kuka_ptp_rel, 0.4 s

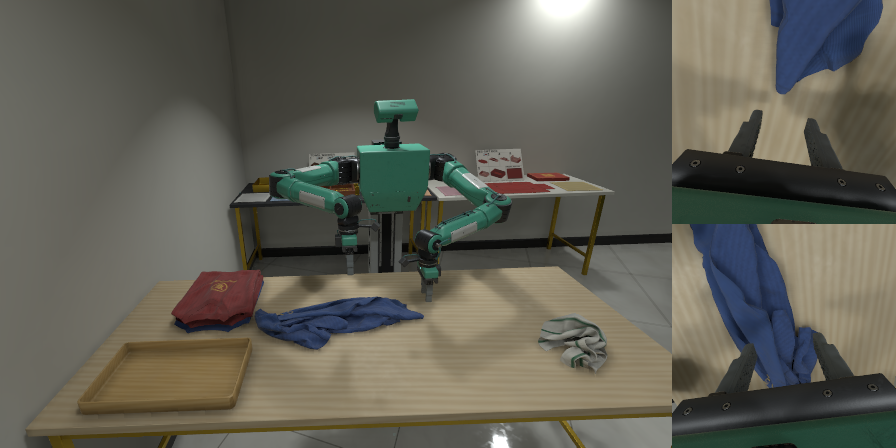R joints 95 39 -95 83 -90 84 -46, 697 -242 243, 9 1 -100, 100 0 9, 66. L joints 77 17 -90 77 78 -84 -29, 651 36 98, 1 2 -100, -100 0 -1, 50. Torso joints 679. Base. Camera 1772 -289 797, -94 1 -35, 2 100 -3

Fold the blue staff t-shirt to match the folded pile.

L: PTP_REL {A1 -3.32, A2 -3.47, A3 -1.97, A4 -4.98, A5 -2.19, A6 3.79, A7 -0.57}
